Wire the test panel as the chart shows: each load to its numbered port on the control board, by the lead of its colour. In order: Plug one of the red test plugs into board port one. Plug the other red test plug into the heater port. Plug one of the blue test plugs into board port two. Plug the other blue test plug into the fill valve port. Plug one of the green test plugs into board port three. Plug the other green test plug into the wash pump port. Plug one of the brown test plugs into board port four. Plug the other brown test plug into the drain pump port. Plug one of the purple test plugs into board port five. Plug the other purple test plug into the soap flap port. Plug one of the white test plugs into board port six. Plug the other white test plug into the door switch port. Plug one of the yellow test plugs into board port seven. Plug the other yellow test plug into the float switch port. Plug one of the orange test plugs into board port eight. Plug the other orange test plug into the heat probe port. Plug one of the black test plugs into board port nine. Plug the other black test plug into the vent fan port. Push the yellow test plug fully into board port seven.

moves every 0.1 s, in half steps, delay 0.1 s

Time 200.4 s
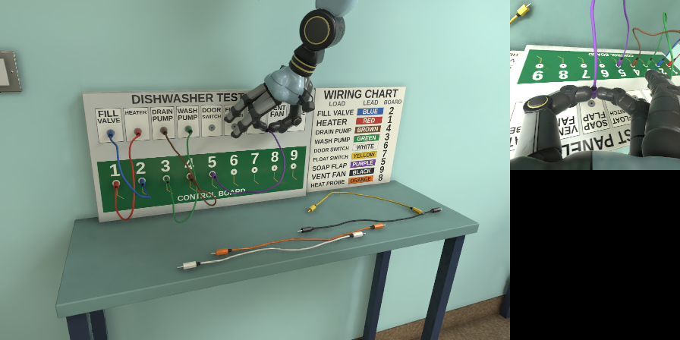C520 R506553474460587528415476454005t500483658i530594677m500511661r470594677e579392418

Rt500510494i500495502m500484491r500497501
R501502502t500508495i500497501m500486493
Ri500500499r500501500
Ri500502499
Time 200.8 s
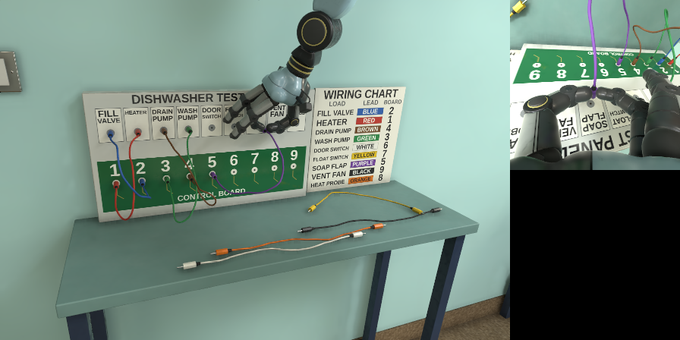C520 R506554475460587528415476454005t500483658i530591678m500511661r470592677e579393418

hold
R500498507i500502499m500487492r500501499
R500496514
R498496520
R497498518
